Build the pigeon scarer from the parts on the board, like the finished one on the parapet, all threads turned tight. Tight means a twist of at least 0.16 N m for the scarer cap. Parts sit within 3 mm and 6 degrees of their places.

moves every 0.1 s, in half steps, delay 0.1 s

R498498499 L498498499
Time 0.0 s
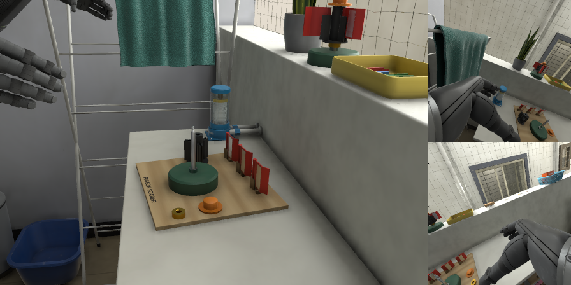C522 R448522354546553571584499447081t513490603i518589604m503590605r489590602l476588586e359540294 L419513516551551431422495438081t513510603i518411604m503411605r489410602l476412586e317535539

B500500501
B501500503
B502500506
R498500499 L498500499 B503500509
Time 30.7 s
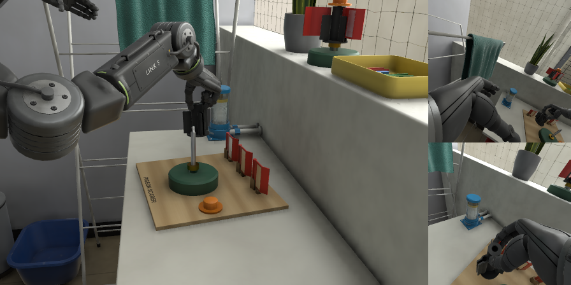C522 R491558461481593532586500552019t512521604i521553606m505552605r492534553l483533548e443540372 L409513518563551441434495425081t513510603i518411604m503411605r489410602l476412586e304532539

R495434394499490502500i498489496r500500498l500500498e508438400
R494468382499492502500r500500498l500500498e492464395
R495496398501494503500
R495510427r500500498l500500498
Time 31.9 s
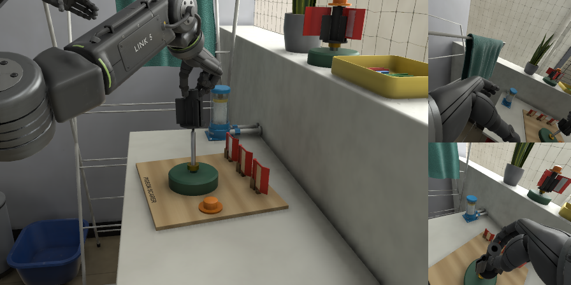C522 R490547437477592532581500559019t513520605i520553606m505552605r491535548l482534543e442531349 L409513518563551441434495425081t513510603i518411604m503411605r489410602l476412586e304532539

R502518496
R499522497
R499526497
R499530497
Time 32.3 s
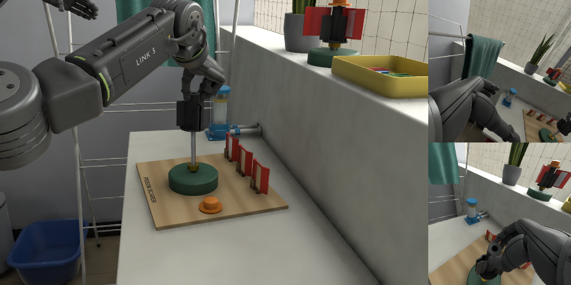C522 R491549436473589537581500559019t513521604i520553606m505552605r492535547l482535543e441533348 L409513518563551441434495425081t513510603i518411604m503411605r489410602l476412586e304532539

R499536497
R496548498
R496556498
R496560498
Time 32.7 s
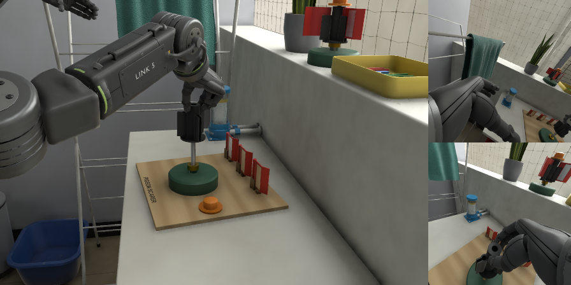C522 R491557436473589537581500559019t513521604i520553606m505552605r492535547l482535543e439537348 L409513518563551441434495425081t513510603i518411604m503411605r489410602l476412586e304532539

R499560497
R499552497
R499542497
R499528497
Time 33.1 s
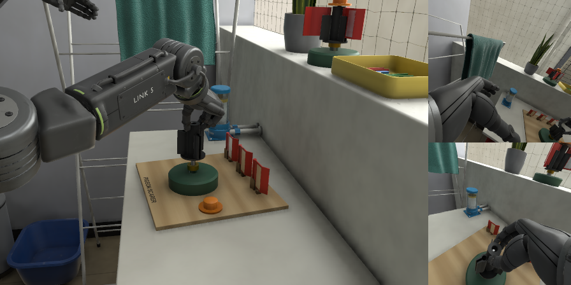C522 R491566436473589537581500559019t513521604i520553606m505552605r492535547l482535543e438540348 L409513518563551441434495425081t513510603i518411604m503411605r489410602l476412586e304532539

R499518497
Rt501519495m500494498r500501499
hold
hold
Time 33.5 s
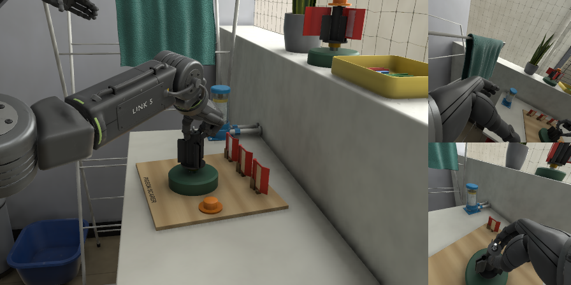C522 R491570436473589537581500559019t513520604i520553606m505551605r492536547l482535543e437542348 L409513518563551441434495425081t513510603i518411604m503411605r489410602l476412586e304532539

Rt501514496i499491497m500496498
R499494497t500505499i500497499m500498499
R501476498t500499500i500501500m500501500
R508458502500504500500t500499500m500501500
R536460513499512497500t500499500i499502500m500502500
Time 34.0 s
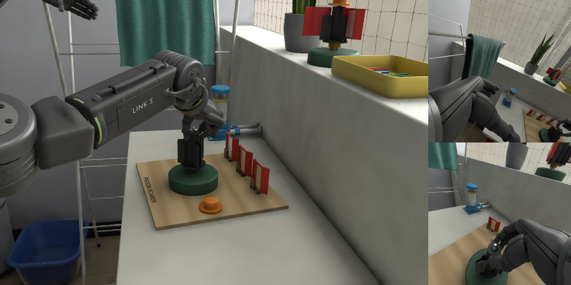C522 R491568436473589537581500559022t513518605i520555606m505552605r492536547l482535542e438541348 L409513518563551441434495425081t513510603i518411604m503411605r489410602l476412586e304532539

R568476525498522495500t500498500i500503500m500503500
R591496537494530493500t501496500i500507500m500508500r500499501l500500501e528482575
R600512541494534493500t500497500i500506500m500508500r500498503l500499503e527482588
R595530538495534491500t500499500r500498505l500498505e519488586
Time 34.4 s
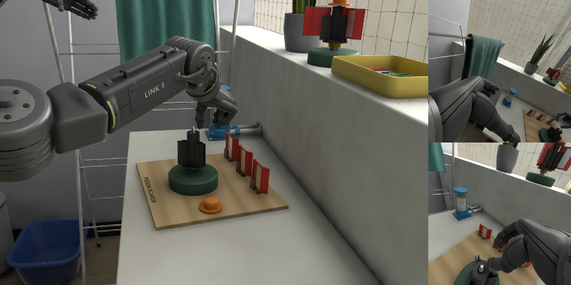C522 R503565441480590538588499548031t513515605i520559606m505558605r492536547l482535543e442538359 L409513518563551442434495425081t513510603i518411604m503411605r489410602l476412586e304532539

R580550531495532491500t499501500l500499503
R555560519497524492500
R532560511498516495500t500501500r500500502l501500501
R516542503
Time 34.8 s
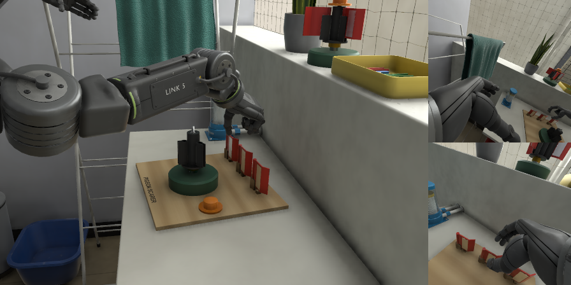C522 R516573446490592539594497533034t513516605i519562606m505562605r492534552l481533547e443538371 L409513518563551441434495425081t513510603i518411604m503411605r489410602l476412586e304532539

R506522501499504497500r500500502l500500501
R501508498r500500502l500500501
Rl500500501
Rr500500502l500500501
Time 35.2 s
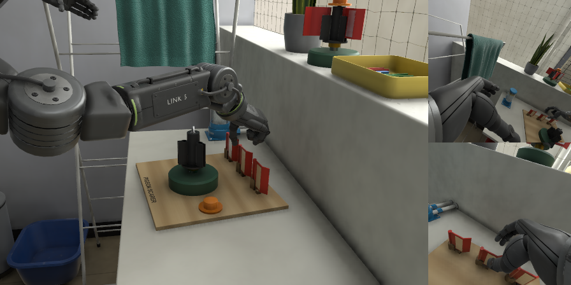C522 R518577447492592538595496531033t513516605i519562606m505562605r492534554l482533548e443539372 L409513518563551441434495425081t513510603i518411604m503411605r489410602l476412586e304532539

Rr500500501l500500501
R499508497t500506500i500494500m500495500l501500502
R499524497500502500500
R499536497t500506500i500494500m500495500
R499540497t500505500i500494500m500495500
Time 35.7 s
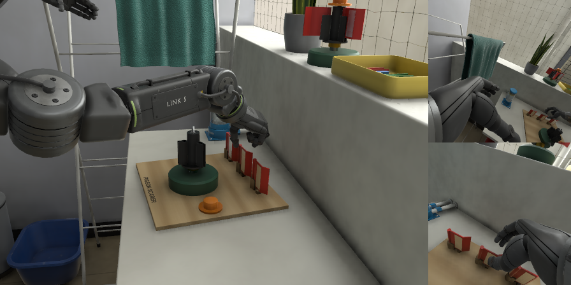C522 R518580447492592538595496530024t513521605i519557606m505558605r492534555l482533550e442540373 L409513518563551441434495425081t513510603i518411604m503411605r489410602l476412586e304532539

R499530497t500505500i500494500m500495500
R496518498t500505500i500493500m500495500
Rt500505500i500493500m500495500
Rt500505500i500493500m500495500
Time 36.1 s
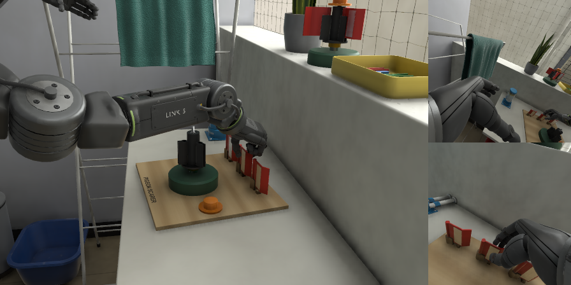C522 R518585447492592538595496530011t513527605i520550606m505552605r492534555l482533550e442542374 L409513518563551441434495425081t513510603i518411604m503411605r489410602l476412586e304532539

R499498497t500505500i500493499m500495500
Rt500506500m500495500
Rt499506500m500495500
Rt500503499m500499499
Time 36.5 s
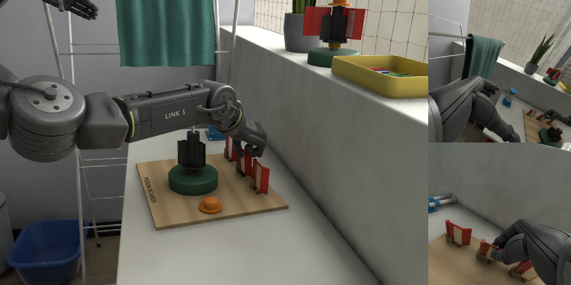C522 R518585447492592538595496530001t513531605i520543606m505546606r492534555l482533550e442542374 L409513518563551441434495425081t513510603i518411604m503411605r489410602l476412586e304532539

Rt501508497i499495498m500498498r500500499l500500499
Rt501513494i498492497m500495497r500500497l500500498
R499490497t502516494i498491497m500494497
R499474497l501500498
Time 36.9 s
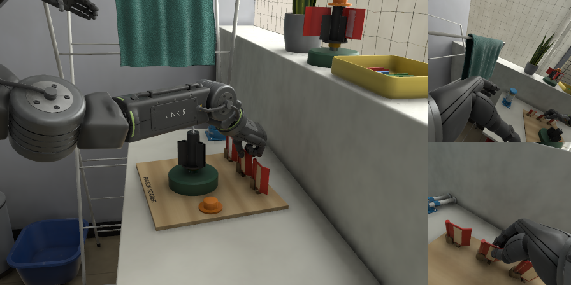C522 R518585447492592538595496530000t513533604i520543606m505545605r492534554l482533549e442542374 L409513518563551441434495425081t513510603i518411604m503411605r489410602l476412586e304532539

R499456497i497490496m499494497r500500498l501500498
R496448498r500500498
R485440489500496500500i496492496r500500498l500500498
R467432471501492498500
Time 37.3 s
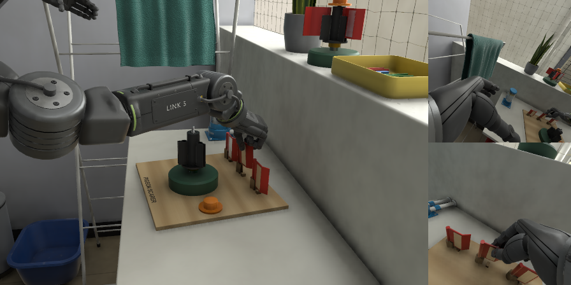C522 R518578447492592538595496530000t513533605i521542605m505545605r492534551l483533547e443540372 L409513518563551441434495425081t513510603i518411604m503411605r489410602l476412586e304532539

R446426450501488498500t503516494r500500498l500500498
R426424432500486500500e488484390
R415426422502484501500
R413428421501484503500t503515494i499490496r500501498l500501499
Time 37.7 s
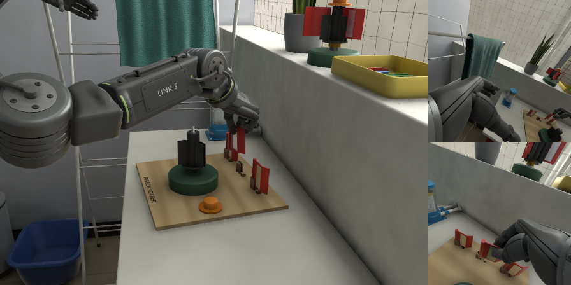C522 R511567440491592538594494535000t512533605i519543605m505545605r492534550l482533545e442538360 L409513518563551441434495425081t513510603i518411604m503411605r489410602l476412586e304532539

R423444433501484503500
R440468449499488502500
R460488468499492502500
Rr499501499l500501499
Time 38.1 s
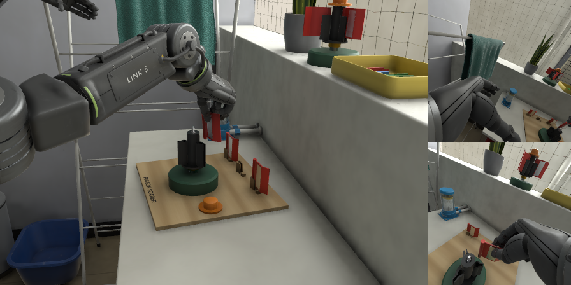C522 R498557428488592537590494542000t513533605i521542605m505545605r492534548l482534544e438535343 L409512518563551441434495425081t513510603i518411604m503411605r489410602l476412586e304532539

R491500491t502513495i497493497m500496498
Rt502511496m500497499
Rr500501500
hold
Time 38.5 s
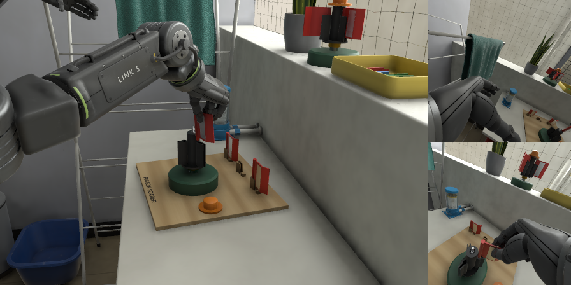C522 R495557426487592537590495544000t513533605i521542605m505545605r491535547l482535543e436535340 L409513518563551441434495425081t513510603i518411604m503411605r489410602l476412586e304532539

R498498499m500496498
hold
hold
R497498501
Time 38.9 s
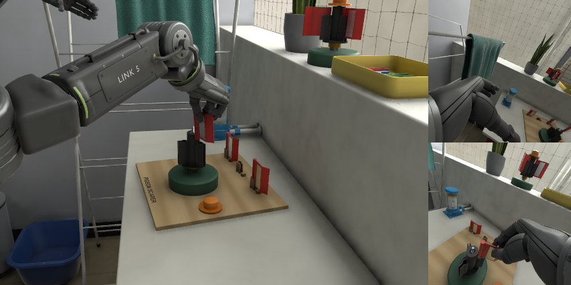C522 R495557426487592537590495544000t513533605i521542605m506545605r492536547l482535543e437535340 L409513518563551441434495425081t513510603i518411604m503411605r489410602l476412586e304532539

hold
hold
hold
R506500505495488502500
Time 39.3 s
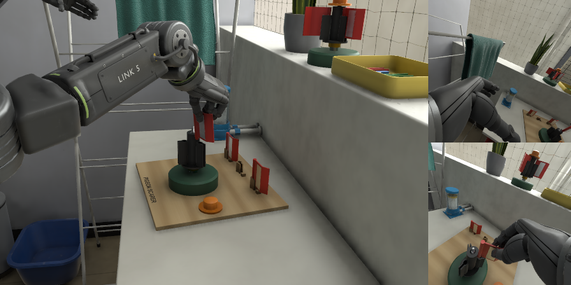C522 R495557427487592537590495544000t513533605i521542605m506545605r492536547l482535543e437535340 L409513518563551441434495425081t513510603i518411604m503411605r489410602l476412586e304532539

R512500512489474504500
R515500516485466504500t503511496
R515500516485468504500t504513495
R509502509490478502500t504515494i497492496m499495497
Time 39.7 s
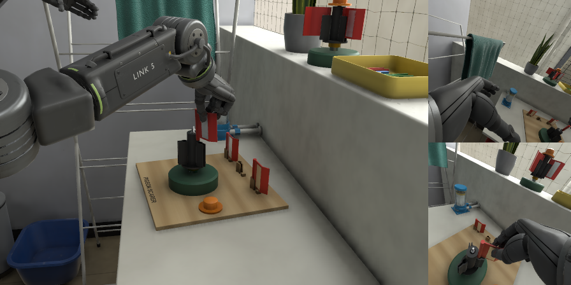C522 R498558429480594527581501558000t513533605i521542605m506545605r492536547l482535543e440533347 L409513518563551441434495425081t513510603i518411604m503411605r489410602l476412586e304532539

R503504504t504516494i497491496m499494497
R498508499
R499512497
R499518497i496490496
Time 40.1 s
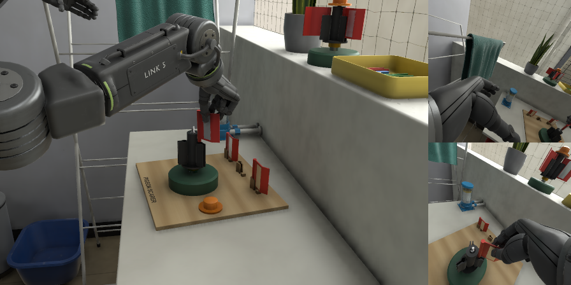C522 R498559429478594524578502562000t513533604i521542605m505545605r492536547l482535543e441533349 L409512518563551441434495425081t513510603i518411604m503411605r489410602l476412586e304532539

R499520497t503511496i496492497m500497498
R498516499
hold
Ri498492497m500497499
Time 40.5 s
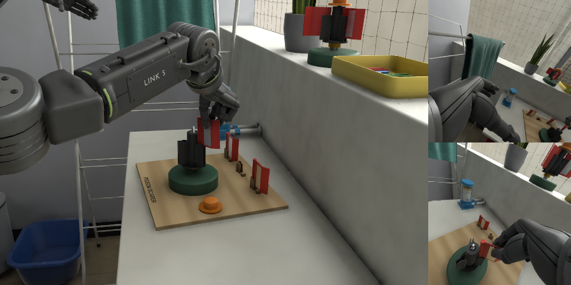C522 R498562429478594524578502562000t513533605i519543606m505545605r492536547l482535543e440535349 L409513518563551441434495425081t513510603i518411604m503411605r489410602l476412586e304532539

hold
hold
R500512496503500504500
R503526495506500505500
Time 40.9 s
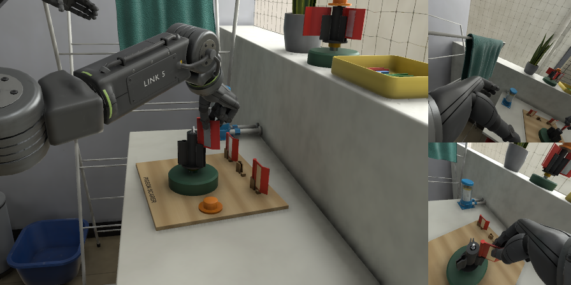C522 R498562429477594525578503562000t513533604i520543606m506545605r492536547l482535543e440535349 L409513518563551441434495425081t513510603i518411604m503411605r489410602l476412586e304532539

R503542495506500505500
R502548496505500504500
R499542497
R498530499
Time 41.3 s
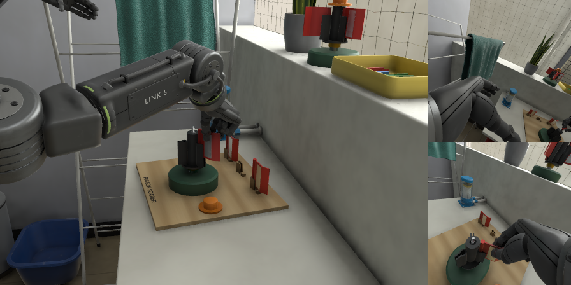C522 R499570429474593527578503562000t513533604i520543606m506545605r492536547l482535543e439538349 L409513518563551441434495425081t513510603i518411604m503411605r489410602l476412586e304532539

R499516497
R499508497
hold
hold
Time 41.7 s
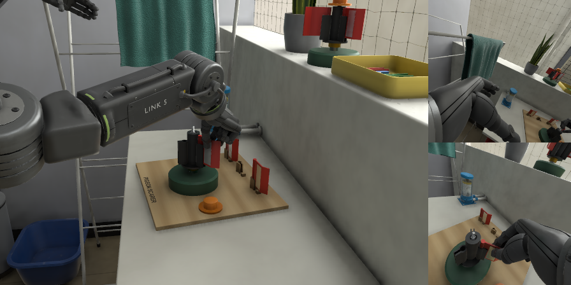C522 R499572429474593527578503562000t513533604i520543606m506545605r492536547l482535543e439539350 L409512518563551441434495425081t513510603i518411604m503411605r489410602l476412586e304532539

R486500487t502508498i499494498
R475498473t501503499i500498499m500499499
R464498463500506500500t500499500i500501500m500501500e481494447
R458498462502510501500m500502500
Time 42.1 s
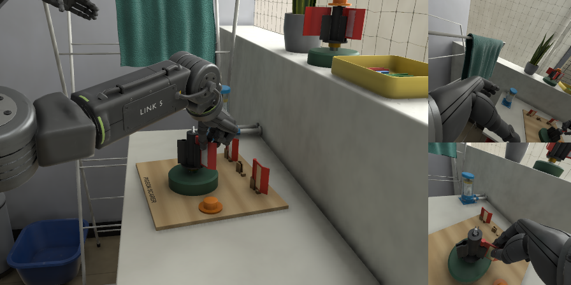C522 R496572426475593528579503561001t514530605i520543606m506545604r492536547l482535543e437539345 L409513518563551441434495425081t513510603i518411604m503411605r489410602l476412586e304532539

R450498470502512501500t499500499i499503500m500503500
R447498477500512500500t499500499i500505501m500503500
R443498489500512500500t498497499i499506499m500506500r500499501l500499501
R443498499500512500500t498490499i501515497m500511500r500499504l500500502
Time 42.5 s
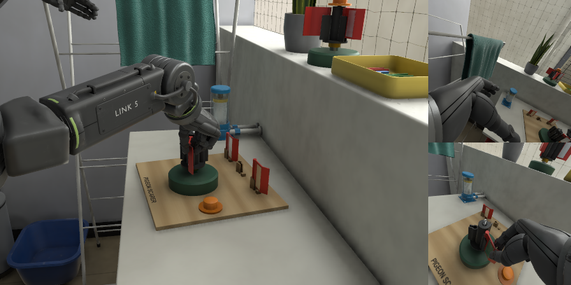C522 R488572422477593529583503556006t514528605i520546607m506548605r492536547l482535543e434538337 L409513518563551441434495425081t513510603i518411604m503411605r489410602l476412586e304532539

R446498512502512501500t498488499i500519496m500511500r500499503l500499503
R447498523501512503500t499493500i500512499r500499506
R455498534499512502500t500498500i500502501l501498503
R461498539500512500500l501499503
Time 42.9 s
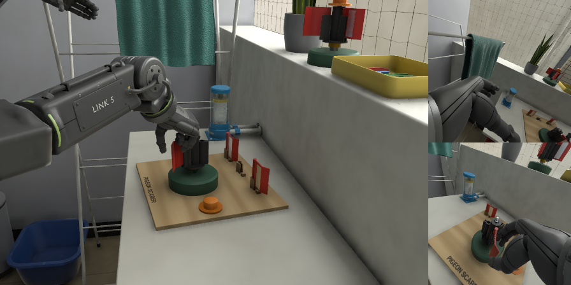C522 R479572424479593532587503550031t512518604i520563604m506560605r492534553l482534546e431539333 L409512518563551441434495425081t513510603i518411604m503411605r489410602l476412586e304532539

R474498536500510500500r500500502l500499503
R484494528500508500500
R499478515
R518462504
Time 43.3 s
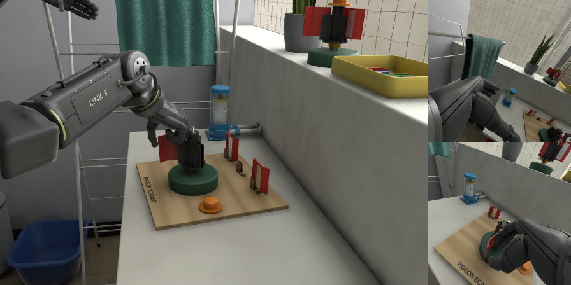C522 R476571431481593532590503544029t513519604i520560605m506560605r492534555l482532549e432541337 L409513518563551441434495425081t513510603i518411604m503411605r489410602l476412586e304532539

R555464495503504499500
R591478490504508497500
R617490487503510495500
R628498487503512493500
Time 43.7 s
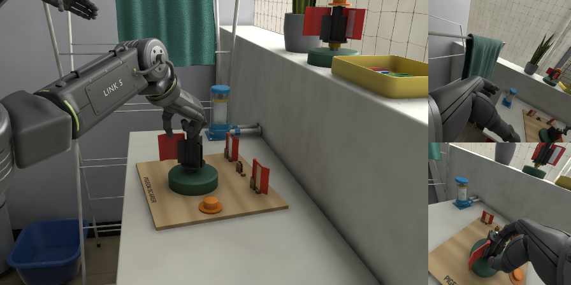C522 R489566430483592534591502541029t513519604i520560605m506560605r492534555l482532549e436539342 L409513518563551441434495425081t513510603i518411604m503411605r489410602l476412586e304532539

R632502487503512493500
R630508487503512493500e528488562
R626524487503512493500
R617538487503512493500
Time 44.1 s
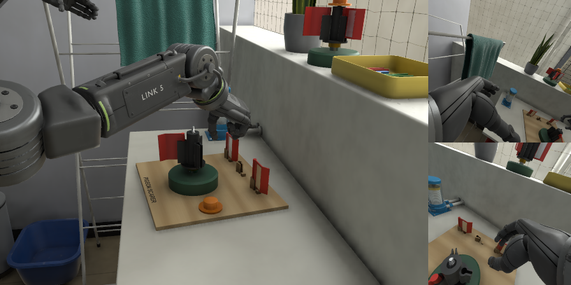C522 R511568428488592537594499535029t513519604i520560605m506560605r492534555l482532549e440538352 L409513518563551442434495425081t513510603i518411604m503411605r489410602l476412586e304532539

R589552489503510495500
R559554492501508494500
R531540495
R513522495
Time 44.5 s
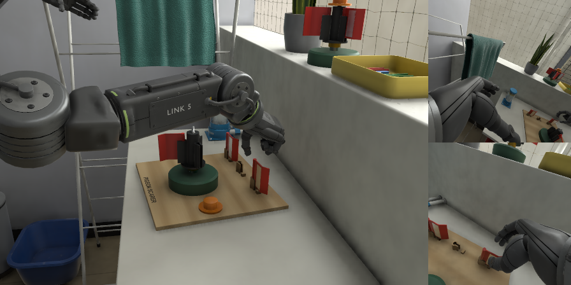C522 R524576427491592538595496531029t513519604i520560605m506560605r492534555l482532549e442538362 L409513518563551441434495425081t513510603i518411604m503411605r489410602l476412586e304532539

hold
hold
hold
R498516499t500502500i500498500m500498500
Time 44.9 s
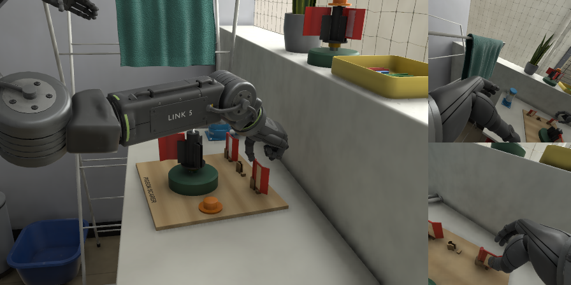C522 R525577427492592538595495530029t513519604i520560605m506560605r492534555l482532549e442539363 L409513518563551441434495425081t513510603i518411604m503411605r489410602l476412586e304532539

R499532497t500504500i500496500m500496500
R497540496502502501500i500496500
R497536496t500504500i500496500m500496500
R496522498t500503500i500496500m500496500
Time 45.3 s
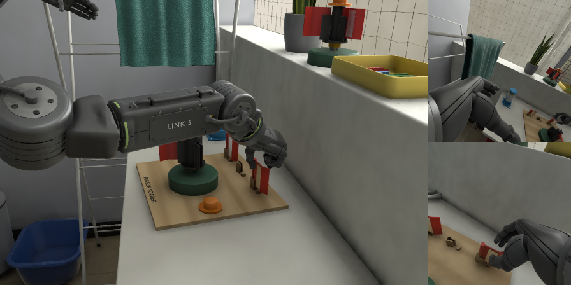C522 R525583427492592539595495530021t513523604i520556605m506556605r492534555l482532549e442541364 L409513518563551441434495425081t513510603i518411604m503411605r489410602l476412586e304532539

Rt500503500i500496500m500496500
Rt500503500i500496500m500496500
R499500497t500503500i500496500m500496500
Rt500503500i500496500m500496500
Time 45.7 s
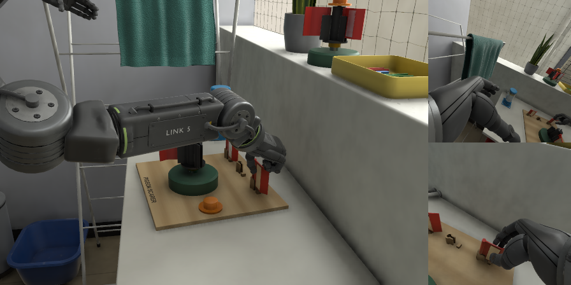C522 R525585427492592539595495530012t513526604i520551605m506551605r492534555l482532549e441542364 L409513518563551441434495425081t513510603i518411604m503411605r489410602l476412586e304532539

Rt500504500i500495500m500496500
Ri500495500m500496500
Rt500504500i500495500m500496500
Rt500504500i500495500m500495500
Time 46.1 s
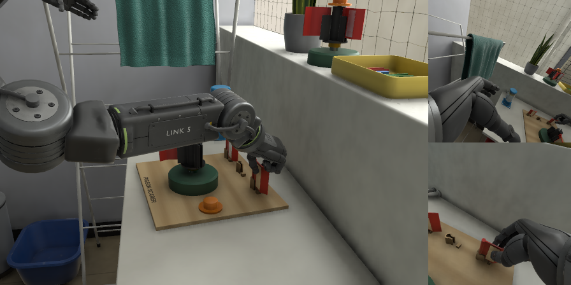C522 R525585427492592539595495530004t513530604i520546605m506547605r492534555l482532549e441542364 L409513518563551441434495425081t513510603i518411604m503411605r489410602l476412586e304532539

R496496498t500504500
R498482499t500501499i499498499m499499499
R498466499t500507497i498496498m499498498r500500499
R498452499500498500500t501513495i498494497m499496497r500500497l501501498
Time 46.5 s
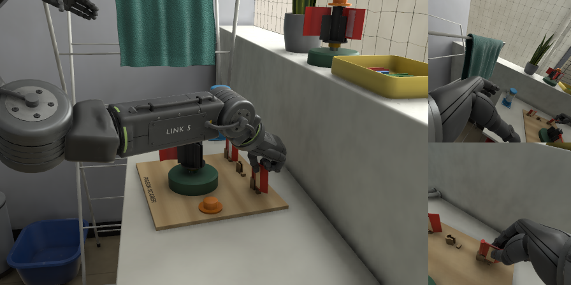C522 R525583427492592539595495530000t513531604i520543605m505544605r492534555l482532549e442541364 L409513518563551441434495425081t513510603i518411604m503411605r489410602l476412586e304532539

R494446499500496500500t502515494m500495497
R474438499500490500500t502514495
R447430499500484500500t502513495i498494497r500500498l500500498
R419424499500480500500i498493497r500500498e490484429
